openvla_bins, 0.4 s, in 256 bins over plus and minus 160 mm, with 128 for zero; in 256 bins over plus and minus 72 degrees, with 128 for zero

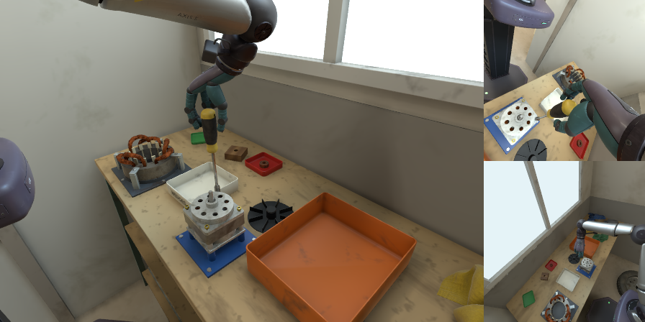R -73 -82 607, 5 86 51, -87 -21 44, 44, tips 15 17 124, 23 76 125, 7 77 125, -10 40 66, -22 39 60. Base. Camera 1360, -5 -86 -51

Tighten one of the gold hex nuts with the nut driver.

128 128 128 128 128 128 94 128 132 128 128 124 128 128 124 128 128 128 128 128 128 128 128 128 128
